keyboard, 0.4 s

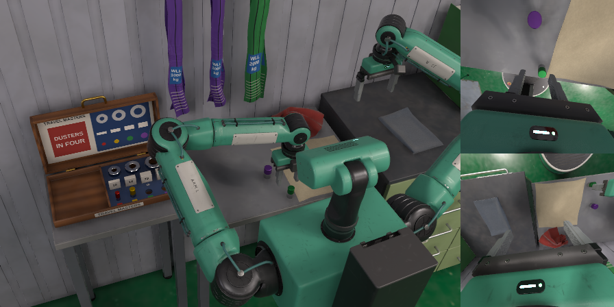R 460 963 1254, 0 100 0, -91 0 -40, 110. L 214 1203 1112, 0 100 -1, 94 1 33, 50. Base. Camera 1282, 2 70 71, 100 -3 0

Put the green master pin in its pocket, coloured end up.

L> d12 f43
